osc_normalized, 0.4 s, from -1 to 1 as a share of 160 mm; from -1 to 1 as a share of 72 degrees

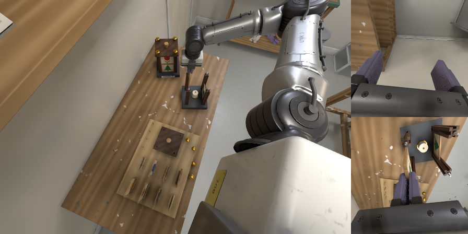R 347 -516 293, 2 -3 -100, -89 -45 0, 4. L 279 518 287, 0 0 -100, 0 100 0, 94. Base. Head -62 68. Camera 186 -50 861, 17 -33 -93, -89 -46 0

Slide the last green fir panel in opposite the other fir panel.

[-0.005, 0.013, -0.097, -0.018, -0.008, -0.002, 0.99, 0.000, 0.000, 0.000, 0.000, 0.000, 0.000, -1.00, 0.000, 0.000, 0.000, 0.000, 0.000]
